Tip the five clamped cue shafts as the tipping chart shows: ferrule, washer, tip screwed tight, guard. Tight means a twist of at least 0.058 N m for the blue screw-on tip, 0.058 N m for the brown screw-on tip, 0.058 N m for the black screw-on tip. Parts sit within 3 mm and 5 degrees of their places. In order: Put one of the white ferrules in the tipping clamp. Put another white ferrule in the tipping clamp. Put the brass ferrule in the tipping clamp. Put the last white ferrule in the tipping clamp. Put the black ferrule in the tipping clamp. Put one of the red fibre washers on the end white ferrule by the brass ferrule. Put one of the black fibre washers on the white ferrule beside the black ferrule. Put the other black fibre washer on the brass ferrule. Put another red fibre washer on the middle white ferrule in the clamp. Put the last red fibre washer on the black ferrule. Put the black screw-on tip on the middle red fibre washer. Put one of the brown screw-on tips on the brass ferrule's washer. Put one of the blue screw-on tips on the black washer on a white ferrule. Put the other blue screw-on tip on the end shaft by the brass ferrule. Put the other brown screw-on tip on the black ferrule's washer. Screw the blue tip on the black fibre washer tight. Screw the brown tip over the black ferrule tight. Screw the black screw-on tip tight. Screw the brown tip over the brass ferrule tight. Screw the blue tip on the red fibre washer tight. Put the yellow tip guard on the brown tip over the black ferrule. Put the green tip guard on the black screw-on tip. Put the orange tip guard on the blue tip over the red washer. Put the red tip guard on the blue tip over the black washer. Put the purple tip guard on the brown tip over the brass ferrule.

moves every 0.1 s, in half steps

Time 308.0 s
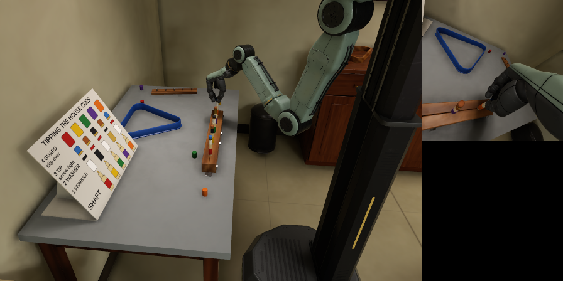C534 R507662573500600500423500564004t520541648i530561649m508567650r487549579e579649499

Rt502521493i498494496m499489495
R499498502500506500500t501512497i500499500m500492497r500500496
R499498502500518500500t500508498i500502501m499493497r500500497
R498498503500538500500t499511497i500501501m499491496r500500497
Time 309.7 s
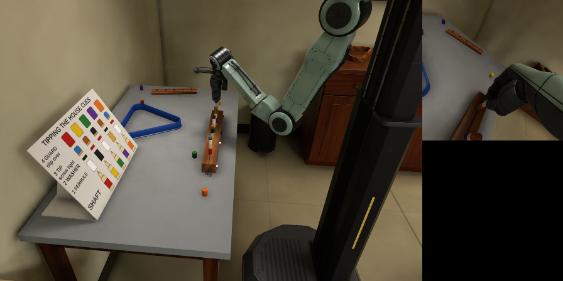C534 R507662574499600501507499600002t519542648i529558647m508568651r486552568e570647498

Rt500500499m500501499
R500500500498482499500t500500499i500502500m500501499
R500500497498448499500m500502499
R500500497500426500500t500497500i500505500m500505500
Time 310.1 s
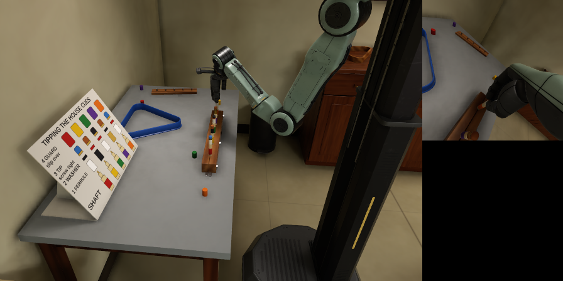C534 R507662574500600500489500599005t518540648i529560647m508570650r486552568e573648498

R501500496502422501500m500504500
R501500496500422503500t500497500
R501500496499424502500t501499500i501506501m500502500r500498504
R500498497500432500500t501501501i501508503m500501500r500499506
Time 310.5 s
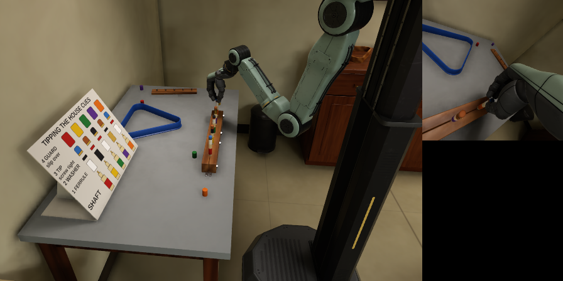C534 R507662573500600500436500577013t518537648i529565647m508574650r486551569e579649498

R500500500500460500500i501508503r500499506
R502500501499486502500i501505502r501499506
R501500498i501503500r501498505
Rr500498504
